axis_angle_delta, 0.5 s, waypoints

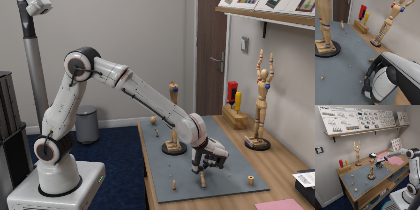R 623 104 31, -12 12 -99, 68 74 0, 0, tips 25 51 154, 26 81 156, 9 61 91, -14 58 82, -31 59 74. Camera 626 -925 697, -16 92 -35, 99 16 -3

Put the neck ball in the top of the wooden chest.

position: 0.0 0.0 0.7; rotation: 0.29 0.94 0.18 0.2; gripper: 0.0; thumb: 0.1 0.6 -0.2; index: 0.1 -0.5 -0.2; middle: 0.0 0.2 -0.1; ring: -0.1 0.2 -0.2; little: 0.0 0.1 -0.1
